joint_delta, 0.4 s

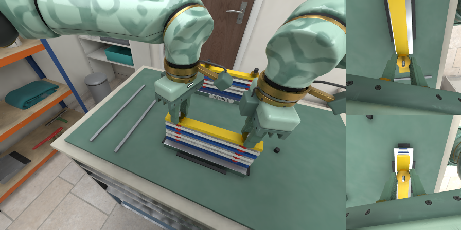R joints 124 38 -99 123 -104 103 142, 394 -132 147, 1 0 -100, -100 4 -1, 27. L joints 122 18 -100 103 -101 100 -73, 439 32 145, 1 0 -100, -83 56 0, 27. Torso joints 271. Base. Head 8 46. Camera 173 11 426, 68 10 -73, 14 -99 0

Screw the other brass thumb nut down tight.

R500502500503496497504511 L499500500501500500500511 B500500500
